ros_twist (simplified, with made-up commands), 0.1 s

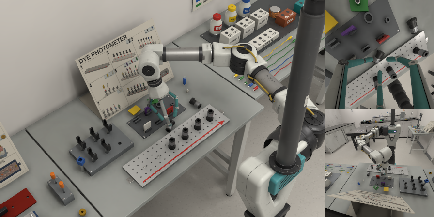R 570 -54 65, -25 -14 -96, -85 -44 28, 48, tips 0 -30 199, 26 15 199, -26 15 200. Base. Camera -278 704 1406, 51 -43 -75, -65 -76 0

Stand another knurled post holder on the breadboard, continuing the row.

twist: {linear: {x: 0.000, y: 0.000, z: 0.000}, angular: {x: 0.00, y: 0.00, z: 0.00}}
gripper: {position: 0.047}
thumb: {thumb_x: 0.000, thumb_y: 0.000, thumb_z: 0.000}
index: {index_x: 0.000, index_y: 0.000, index_z: 0.000}
middle: {middle_x: 0.000, middle_y: 0.000, middle_z: 0.000}
cmd_vel: {linear: {x: 0.000, y: 0.000}, angular: {z: 0.00}}
